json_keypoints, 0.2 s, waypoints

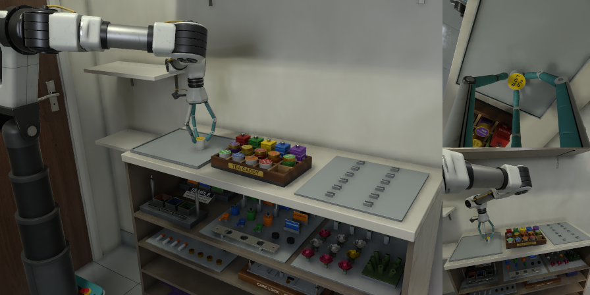R 524 -323 53, 0 0 -100, 100 -8 0, 44, tips 0 -28 200, 25 15 199, -24 14 200. Base. Camera -708 -1269 604, 77 53 -36, 55 -83 -4
{"arm": {"points": [524.1, -322.3, 172.9, 492.4, -320.3, 52.8, 556.1, -325.3, 52.9], "thumb": [0.0, -27.5, 199.9], "index": [25.2, 14.5, 199.4], "middle": [-24.4, 14.4, 199.7]}, "base": [0.0, 0.0, 0.000]}

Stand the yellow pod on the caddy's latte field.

{"arm": {"points": [524.6, -322.1, 171.9, 502.7, -320.9, 51.8, 547.0, -324.3, 52.0], "thumb": [0.0, -21.9, 199.0], "index": [20.1, 11.0, 198.5], "middle": [-18.3, 10.7, 198.8]}, "base": [0.0, 0.2, 0.000]}
